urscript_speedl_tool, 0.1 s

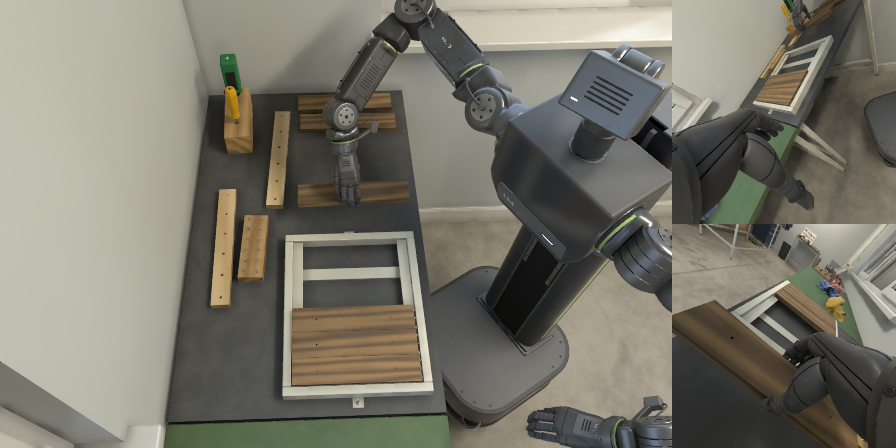R 43 1122 825, 12 99 2, 4 1 -100, 54, tips 13 8 105, 18 74 106, 3 74 105, -11 74 103, -23 72 91. L 401 1037 228, 0 100 0, 88 0 -47, 81, tips 13 10 103, 18 -89 104, 3 -90 105, -11 -90 102, -24 -88 86. Base. Camera 1993, 0 84 54, 100 0 0

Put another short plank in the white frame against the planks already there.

speedl(in_tool([-0.009, 0.244, 0.001, 0.00, 0.00, 0.00]), a=5) # right
rq_move(132) # right
set_thumb([-0.010, -0.001, -0.001]) # right
set_index([0.000, 0.000, 0.000]) # right
set_middle([0.000, 0.000, 0.000]) # right
set_ring([0.000, 0.000, 0.000]) # right
set_little([0.000, 0.000, 0.000]) # right
speedl(in_tool([0.000, 0.000, 0.000, 0.00, 0.00, 0.00]), a=5) # left
rq_move(0) # left
set_thumb([0.000, 0.000, 0.000]) # left
set_index([0.000, 0.000, 0.000]) # left
set_middle([0.000, 0.000, 0.000]) # left
set_ring([0.000, 0.000, 0.000]) # left
set_little([0.000, 0.000, 0.000]) # left
set_base([0.000, 0.000, 0.00])
